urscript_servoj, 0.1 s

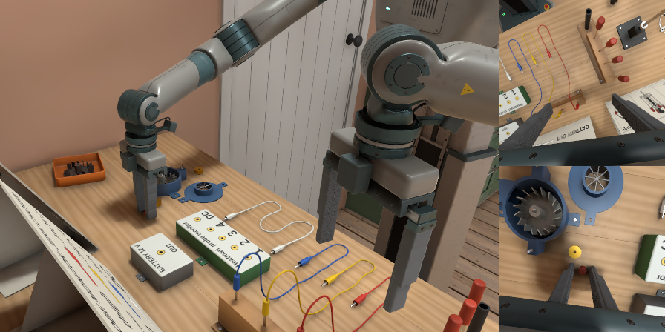R joints 54 9 -64 46 52 -78 17, 719 -128 814, 0 0 -100, -27 96 0, 32. L joints 50 57 -48 100 70 -99 33, 579 428 1036, 0 0 -100, 0 100 0, 128. Torso joints 887. Base. Camera 915 746 1396, -42 -78 -46, -89 45 5
servoj([0.9481, 0.1648, -1.1130, 0.7994, 0.9076, -1.3615, 0.2895]) # right
rq_move(190) # right
servoj([0.8670, 0.9930, -0.8412, 1.7403, 1.2283, -1.7319, 0.5824]) # left
rq_move(0) # left
set_torso([0.887])
set_base([0.000, 0.000, 0.0000])

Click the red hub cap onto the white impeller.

servoj([0.9493, 0.1613, -1.1135, 0.7934, 0.9075, -1.3613, 0.2881]) # right
rq_move(254) # right
set_base([0.000, 0.000, -0.0002])
